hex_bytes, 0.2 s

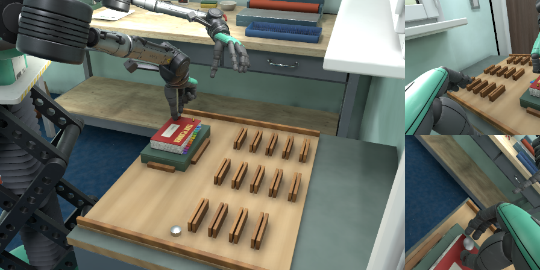R -73 493 939, 0 100 3, 9 -3 100, 25, tips 15 27 124, 24 66 125, 6 67 126, -10 40 66, -21 39 60. L 64 443 1108, -11 78 -62, -59 45 67, 96, tips 15 12 123, 21 -106 124, 4 -106 125, -13 -107 122, -28 -104 102. Base. Camera 580, 0 52 86, 100 0 0

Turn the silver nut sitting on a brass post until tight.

7F77FB80C80081851FBDC800800800800800800800800800800800800800800800800800800800800800000800800800800800800800800800800800800800800800800800800
